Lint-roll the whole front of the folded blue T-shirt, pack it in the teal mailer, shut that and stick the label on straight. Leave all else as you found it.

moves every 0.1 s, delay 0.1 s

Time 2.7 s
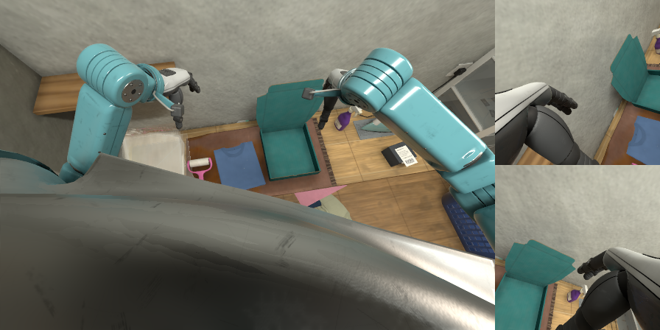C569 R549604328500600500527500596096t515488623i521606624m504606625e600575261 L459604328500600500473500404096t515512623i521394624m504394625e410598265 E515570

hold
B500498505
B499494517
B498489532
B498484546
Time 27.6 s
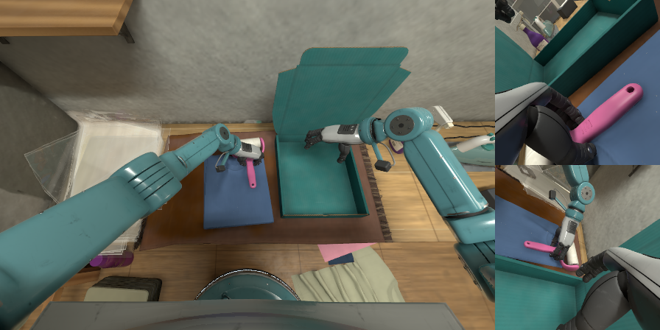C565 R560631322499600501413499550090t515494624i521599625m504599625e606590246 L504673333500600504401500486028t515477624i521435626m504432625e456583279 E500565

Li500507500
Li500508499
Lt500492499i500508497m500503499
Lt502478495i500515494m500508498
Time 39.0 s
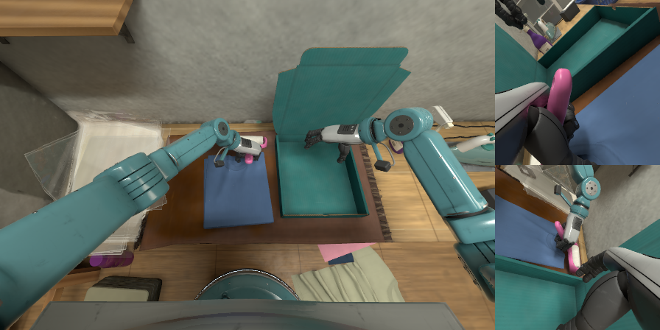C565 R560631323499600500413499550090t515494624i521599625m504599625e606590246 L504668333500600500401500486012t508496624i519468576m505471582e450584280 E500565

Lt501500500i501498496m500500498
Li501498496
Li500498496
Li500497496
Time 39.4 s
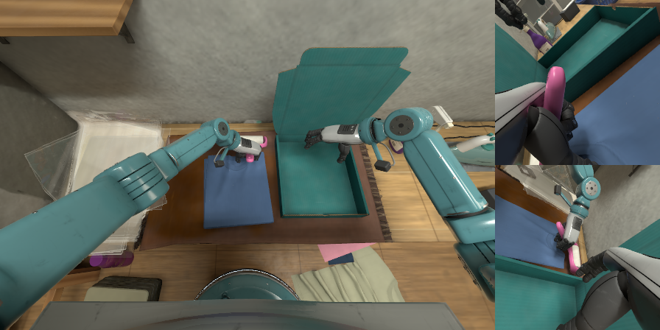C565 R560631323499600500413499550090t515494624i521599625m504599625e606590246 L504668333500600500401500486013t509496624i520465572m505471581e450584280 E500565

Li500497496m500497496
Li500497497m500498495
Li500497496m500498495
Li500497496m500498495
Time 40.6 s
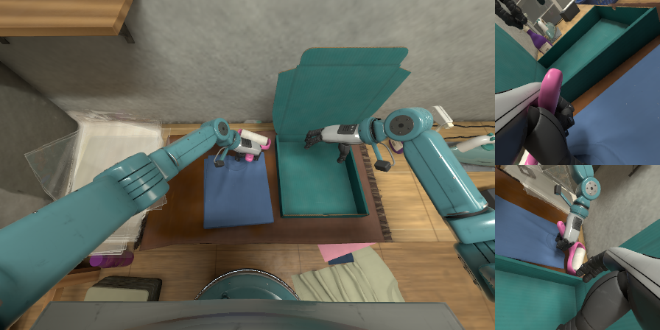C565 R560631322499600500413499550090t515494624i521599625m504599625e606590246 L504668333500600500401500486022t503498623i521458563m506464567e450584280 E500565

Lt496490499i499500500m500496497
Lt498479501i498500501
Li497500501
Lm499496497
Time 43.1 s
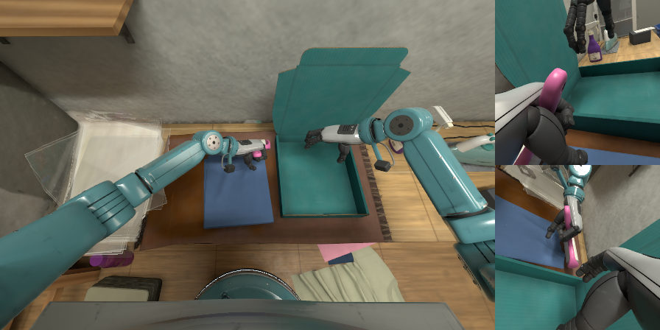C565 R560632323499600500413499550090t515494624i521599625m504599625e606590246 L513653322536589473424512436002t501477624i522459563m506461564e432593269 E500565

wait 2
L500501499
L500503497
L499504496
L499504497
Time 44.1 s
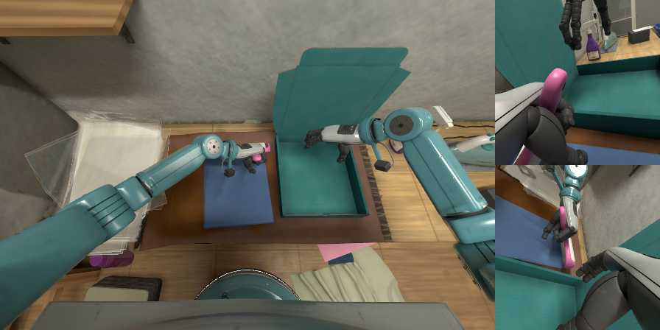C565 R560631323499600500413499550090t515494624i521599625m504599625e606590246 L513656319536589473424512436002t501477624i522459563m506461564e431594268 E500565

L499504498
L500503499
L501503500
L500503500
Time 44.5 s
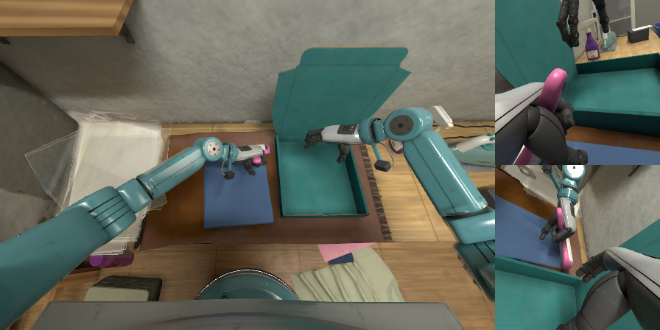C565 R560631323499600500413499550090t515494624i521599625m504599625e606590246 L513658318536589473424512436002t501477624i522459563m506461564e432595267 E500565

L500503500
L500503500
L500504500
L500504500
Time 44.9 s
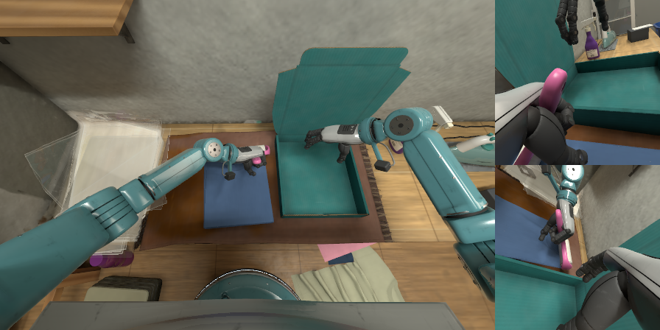C565 R560631323499600500413499550090t515494624i521599625m504599625e606590246 L513659318536589473424512436002t501477624i522459563m506461564e433595267 E500565

L500503500
L500503500
L500503500
L500503500
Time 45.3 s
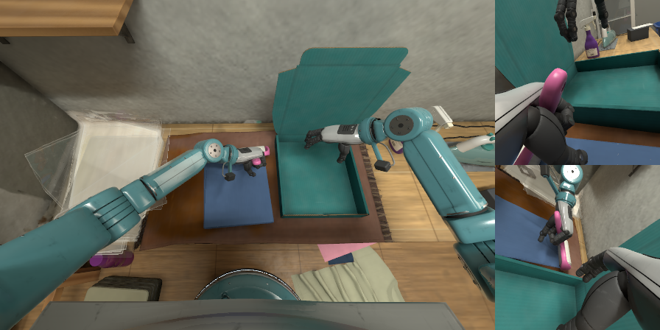C565 R560631323499600500413499550090t515494624i521599625m504599625e606590246 L513661318536589473424512436002t501477624i522459563m506461564e434595267 E500565

hold
hold
hold
L500502499i499499501m500498500
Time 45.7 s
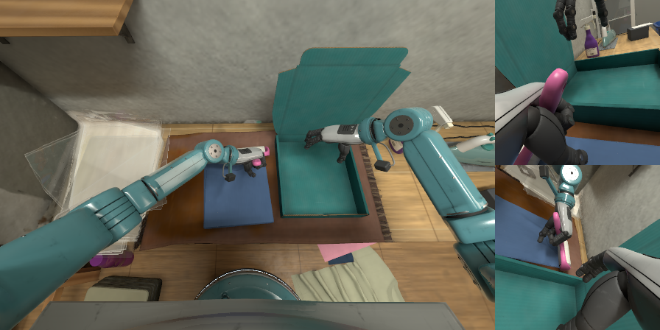C565 R560631323499600500413499550090t515494624i521599625m504599625e606590246 L513661318536589473424512436002t501477624i522459563m506461564e434595266 E500565

L500504496i498498501m499497499
L501503487i498497502m499496499
L502501478i498498501m499496498
L503500470499500500500m500496497
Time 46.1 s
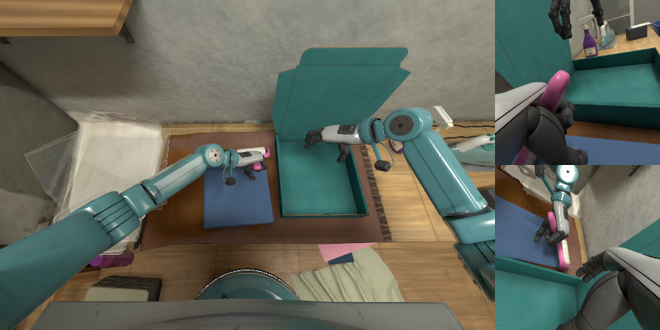C565 R560631323499600500413499550090t515494624i521599625m504599625e606590246 L514662313536589473424512436004t501477624i519457565m505460565e432597263 E500565

L504500465i501501499
L505500462i503502498m502497496
L504500462499500499500
L504500463i500501499m500501499
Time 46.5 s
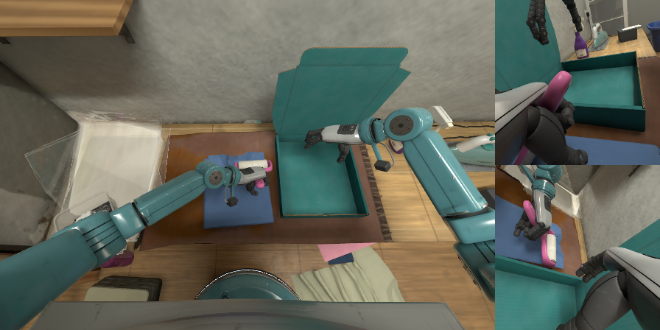C565 R560631323499600500413499550090t515494624i521599625m504599625e606590246 L515662299537589473424512436004t501477624i521458564m506459564e427599256 E500565

L504500463498501500500t500497500
L504500463t500495499
L504500463499500500500i499499500
L504499463i499499501m500499498
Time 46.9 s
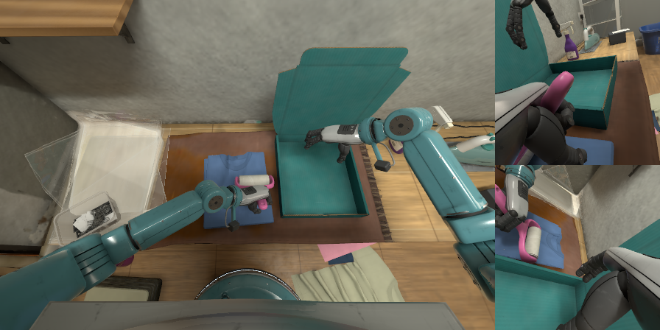C565 R560631323499600500413499550090t515494624i521599625m504599625e606590246 L517662281537588471424511436000t501473623i520458563m505461564e423603243 E500565

L504499463499500500500
L504500463i501499501m501498497
L504500463499500500500
L505499463498500500500
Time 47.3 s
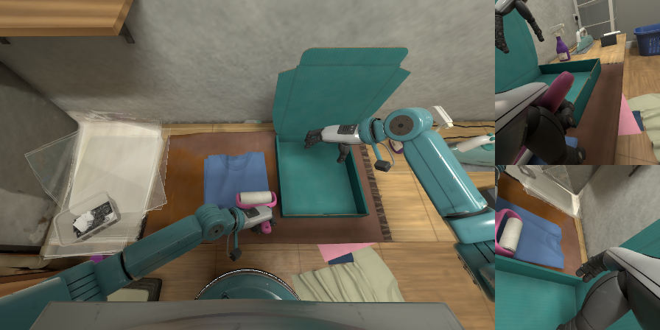C565 R560631323499600500413499550090t515494624i521599625m504599625e606590246 L519662265537588470424510435000t501472623i520457564m506460563e422605230 E500565

L504499464
L504500470
L503500477t500499500i500501499m499500501
L502500487m499500502
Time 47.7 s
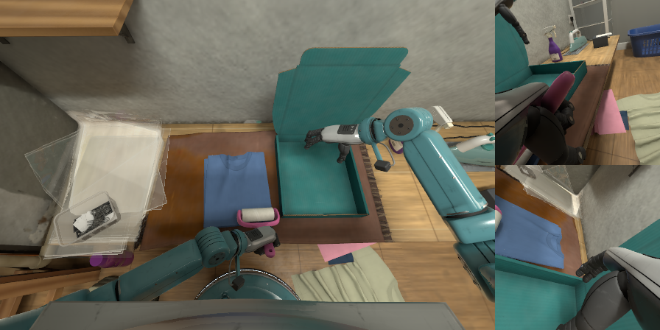C565 R560631323499600500413499550090t515494624i521599625m504599625e606590246 L521662252537588469424509435000t501472623i521457564m506460563e422605220 E500565

Lm499499502
hold
Lm500499500
Lm501499498
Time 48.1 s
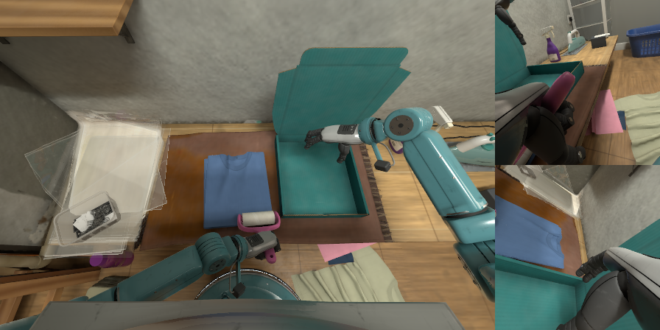C565 R560631323499600500413499550090t515494624i521599625m504599625e606590246 L521662251537588469424509435000t500472623i521458564m505459565e422605219 E500565

hold
L500500500499500500500
L500499499497500500500m500501499
L500498498495500499500
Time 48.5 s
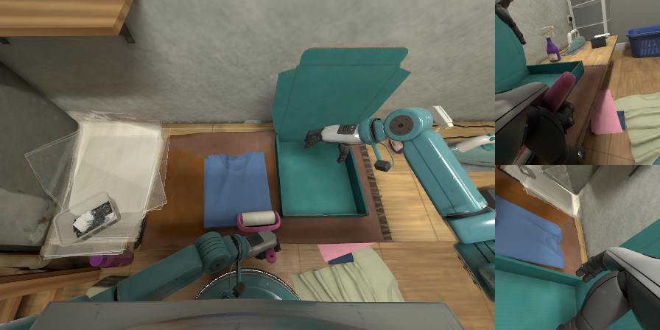C565 R560631323499600500413499550090t515494624i521599625m504599625e606590246 L521661251537587467424508435000t500472623i521458564m506459564e422605220 E500565

L500498497493500499500m500501498
L500499498492500499500
L500499498492500499500
L500499498493500499500
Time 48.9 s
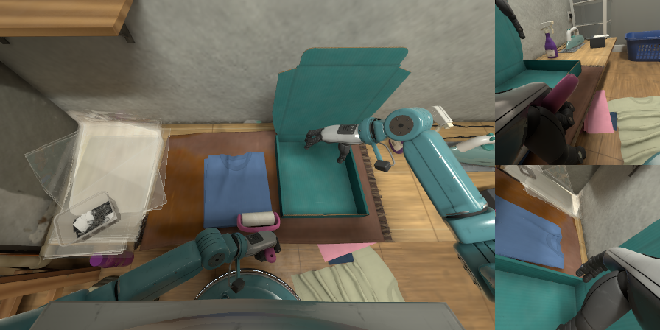C565 R560631323499600500413499550090t515494624i521599625m504599625e606590246 L521660249539582458424503435000t500472623i521458564m505460563e421605223 E500565

L500498497493500500500m500499500
L500498498493500500500
L500499499494500499500e498500509
L500500499496500499500
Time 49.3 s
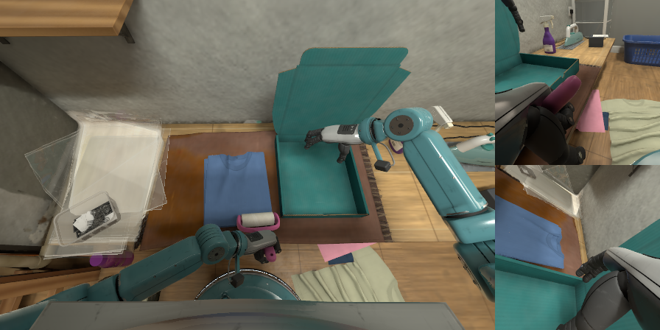C565 R560632323499600500413499550090t515494624i521599625m504599625e606590246 L521659248540578451424497435000t500472623i521458564m505459563e421605225 E500565

L500500499497500500500
L500499499497500500500
L500499499497500500500
L500500499497500500500
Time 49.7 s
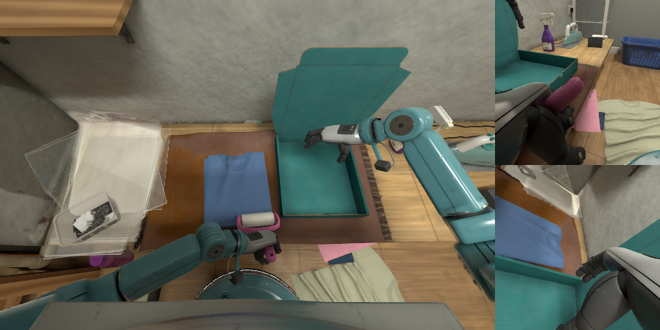C565 R560631323499600500413499550090t515494624i521599625m504599625e606590246 L521659248540575448424495435000t500472623i521458564m505459563e421605226 E500565

L500500499497500500500
L500499499497500500500
L500499500497500500500
L500500500497500500500
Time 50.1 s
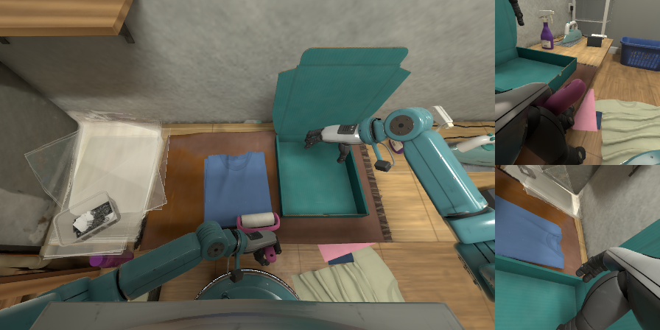C565 R560631323499600501413499550090t515494624i521599625m504599625e606590246 L521658247540573445424493435000t500472623i521458564m505459563e421605227 E500565

L500500499497500500500
L500500499497500500500
L500500500497500500500m500501501
L500500499497500500500
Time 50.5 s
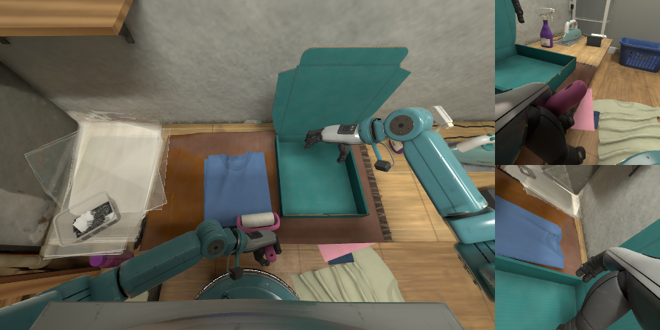C565 R560631323499600500413499550090t515494624i521599625m504599625e606590246 L521658247540571443424491436000t500472623i521458564m505459564e421605228 E500565

L500499499497500499500i500500499m500501501
L500499499497500499500
L500500499497500500500i500500498
L500500499497500500500m500500499
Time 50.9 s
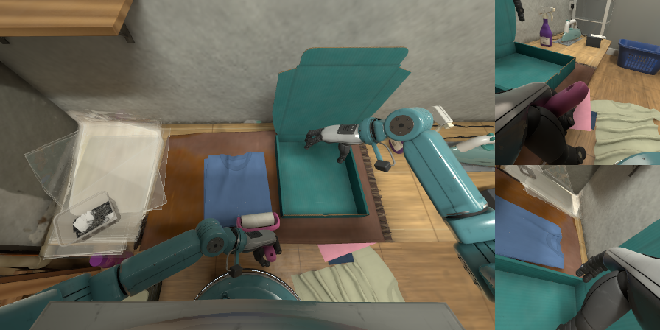C565 R560631323499600500413499550090t515494624i521599625m504599625e606590246 L521658246541569440424490436000t500472623i521458564m505460565e421605229 E500565

L500499500497500500500
L500500500500500500500
hold
hold
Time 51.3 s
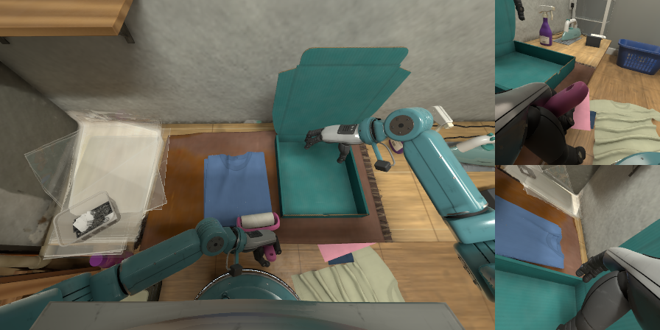C565 R560631322499600500413499550090t515494624i521599625m504599625e606590246 L521658246541569440424490436000t500472623i521458563m505460564e421605229 E500565

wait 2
L500501501
L499501508
L498502517
L498502525
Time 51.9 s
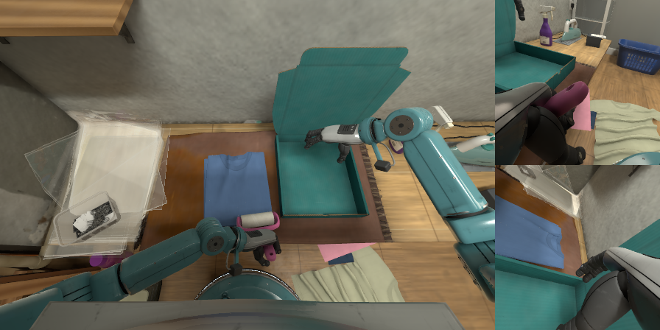C565 R560631323499600501413499550090t515494624i521599625m504599625e606590246 L521658249541569440424490436000t500472623i521458563m505460564e421605231 E500565

L497502530499501500500
L497501535
L497501538i500499500
L497501539m500499500
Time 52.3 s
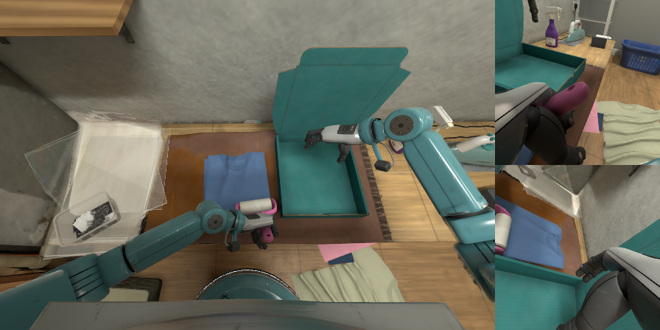C565 R560631323499600500413499550090t515494624i521599625m504599625e606590246 L520658260540569440423490437000t500472623i521458563m505460564e422604238 E500565

L497501540
L498500540i500500499m500498500
L497500540i500501498
L497500541i500501497m500500499
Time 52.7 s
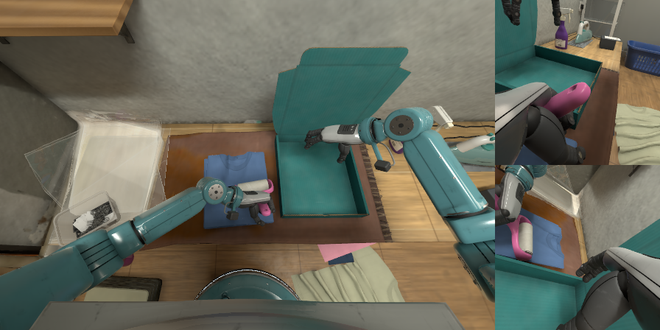C565 R560631323500600501413499550090t515494624i521599625m504599625e606590246 L518659280540569440423490437000t500472623i521457565m505459564e428602252 E500565

L497501540m500501499
L497501540
L497501540
L497501540i500499500m500501500
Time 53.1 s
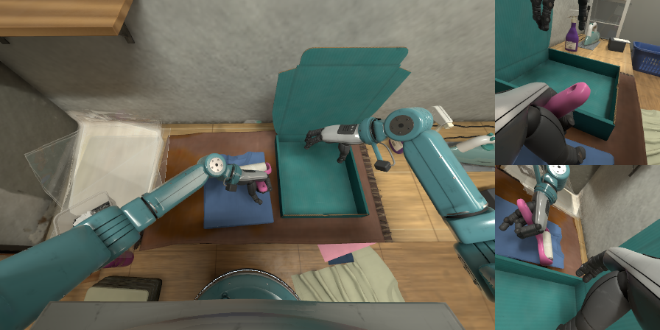C565 R560631323500600501413499550090t515494624i521599625m504599625e606590246 L517659297541569440423490437000t500472623i521458564m505459564e437598263 E500565

L497501539m500501501
L497501533
L498501525i500500498
L499501514i500500497
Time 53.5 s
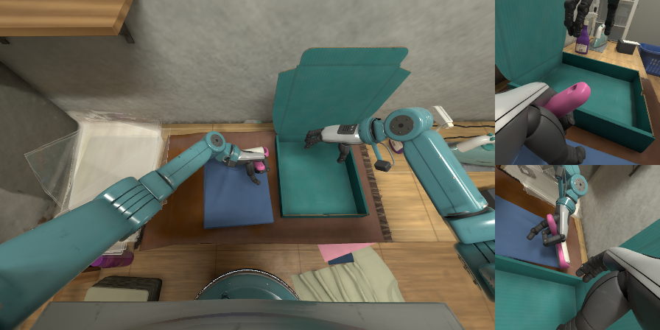C565 R560631323500600500413499550090t515494624i521599625m504599625e606590246 L516659311541569440423490437000t500472623i521457565m505460564e446591272 E500565

Li500501496m500499499
hold
hold
Li500500501
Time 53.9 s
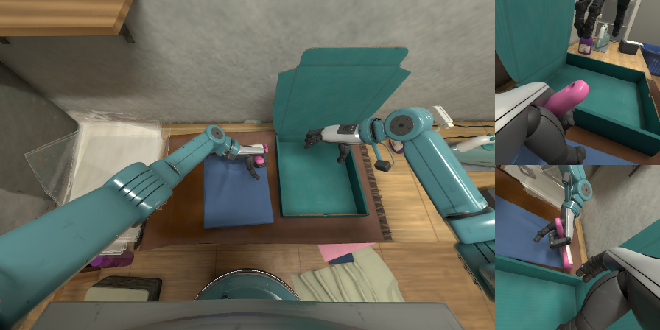C565 R560631323499600501413499550090t515494624i521599625m504599625e606590246 L516659315540569440423490437000t501472623i521458563m505459564e451587276 E500565

Li500499502m500501500
L499500499i500499502
hold
L500500499i500500499
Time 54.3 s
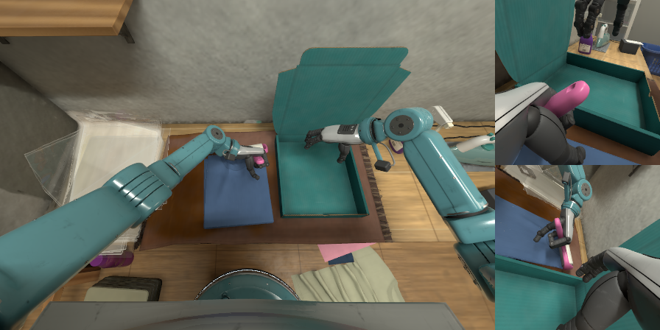C565 R560631322499600500413499550090t515494624i521599625m504599625e606590246 L515659315540569440423490437000t500472623i521457565m505460564e450588276 E500565

Li500500497
hold
hold
Li500501499m500499500
hold
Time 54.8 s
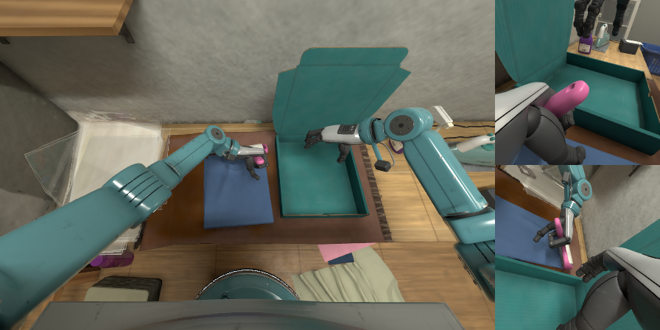C565 R560631322499600500413499550090t515494624i521599625m504599625e606590246 L515659315540569440423489437000t501472623i521458564m505460564e450588276 E500565

hold
L500501502506499501500i500501498m500499499
L501502504513498502500i500500497e477512488
L501501505516498502500
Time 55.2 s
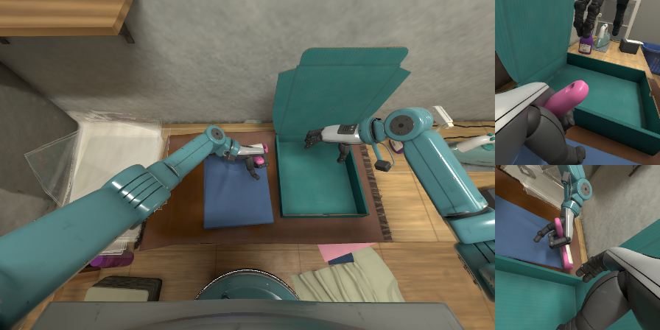C565 R560631322499600500413499550090t515494624i521599625m504599625e606590246 L515660316540573444424493436000t501471623i521459563m505459564e445591273 E500565

L501500505517498501500
L500498506519499501500
L498496505519500502500
L492493504515500502500t500499500i500499503m500501500
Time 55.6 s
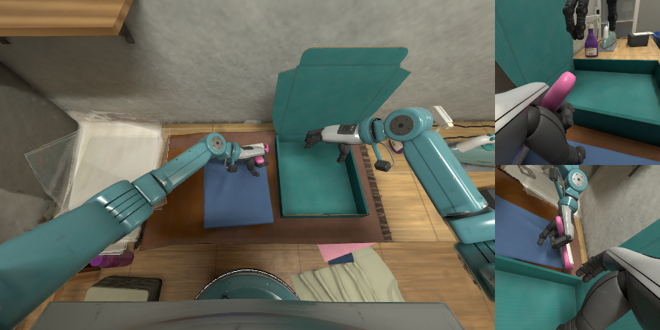C565 R560631323499600500413499550090t515494624i521599625m504599625e606590246 L516660319539586466425508434000t500472623i521459562m505459564e437595268 E500565

L485491502510500501500i500499505m500502500
L477493499506500500500i500498506
L471496496t500499500i500499502
L471503494499500500500t500495499i500500498m500499498
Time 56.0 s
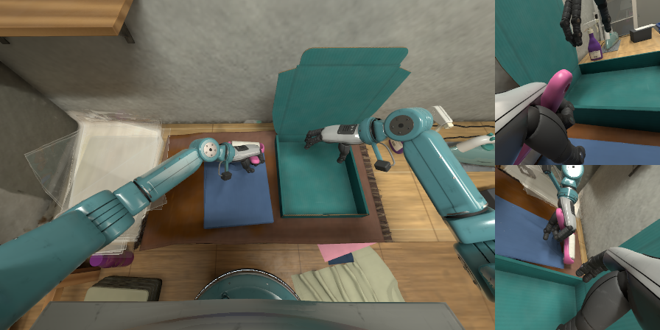C565 R560631323499600500413499550090t515494624i521599625m504599625e606590246 L508657320537590478425516436000t500471623i521457567m505461565e426596263 E500565

L475508494496500500500t500494499i500501497m500497498
L485509494490500499500t501492499m500496498
L494506495484500498500i500501497m500496498
L499503495482500498500t502493499i500501498m500496498
